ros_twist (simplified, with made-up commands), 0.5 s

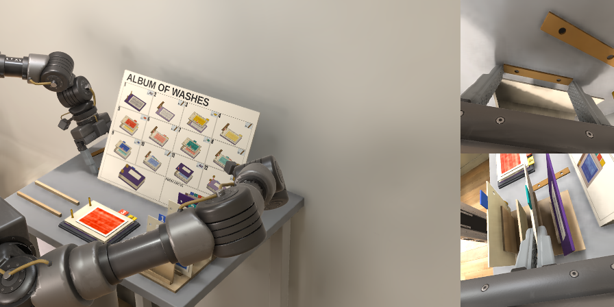R 530 -207 90, -28 67 -69, 96 15 -24, 4. L 594 268 15, 9 -43 -90, 98 21 0, 95. Camera -325 -1206 1136, 57 61 -54, 72 -69 -2

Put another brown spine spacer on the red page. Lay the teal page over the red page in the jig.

right_twist: {linear: {x: 0.018, y: 0.003, z: 0.073}, angular: {x: 0.00, y: 0.00, z: 0.00}}
right_gripper: {position: 0.000}
left_twist: {linear: {x: -0.008, y: 0.000, z: 0.058}, angular: {x: 0.00, y: 0.00, z: 0.00}}
left_gripper: {position: 0.092}
